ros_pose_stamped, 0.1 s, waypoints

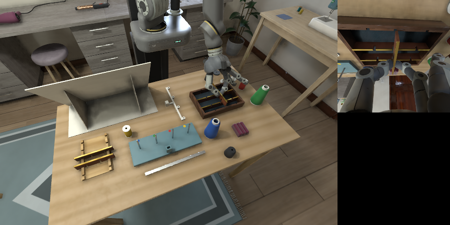R 446 210 876, 50 9 -86, -5 100 8, 0, tips 0 -12 175, 30 106 171, 0 11 178, -30 126 156. Camera 855 -185 1418, -55 18 -81, 32 95 0
pose: {position: {x: 0.4459, y: 0.2103, z: 0.8760}, orientation: {x: -0.014, y: 0.965, z: 0.045, w: 0.258}}
gripper: {position: 0.0000}
thumb: {thumb_x: 0.0000, thumb_y: -0.0121, thumb_z: 0.1753}
index: {index_x: 0.0303, index_y: 0.1063, index_z: 0.1714}
middle: {middle_x: 0.0000, middle_y: 0.0110, middle_z: 0.1776}
ring: {ring_x: -0.0303, ring_y: 0.1259, ring_z: 0.1559}

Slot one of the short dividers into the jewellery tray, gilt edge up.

pose: {position: {x: 0.4469, y: 0.2096, z: 0.8745}, orientation: {x: -0.018, y: 0.964, z: 0.045, w: 0.262}}
gripper: {position: 0.0002}
thumb: {thumb_x: 0.0000, thumb_y: -0.0051, thumb_z: 0.1723}
index: {index_x: 0.0303, index_y: 0.1107, index_z: 0.1682}
middle: {middle_x: 0.0000, middle_y: -0.0014, middle_z: 0.1715}
ring: {ring_x: -0.0303, ring_y: 0.1259, ring_z: 0.1561}
